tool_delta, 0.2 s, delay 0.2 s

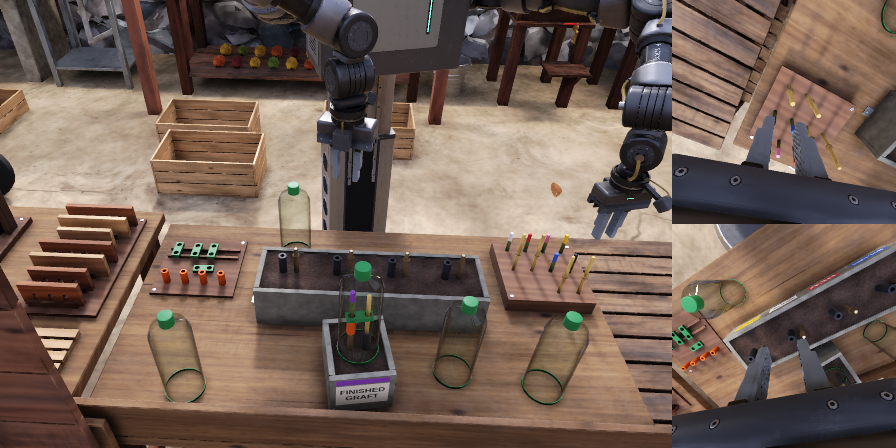R 30 582 881, 0 100 0, 95 0 -31, 31. L 584 697 839, -1 100 0, -98 -1 -20, 23. Base. Camera 1689, 1 63 77, 100 -2 0

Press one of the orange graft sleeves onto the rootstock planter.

R472417563501500525500 L513508521500500525500 B500500500
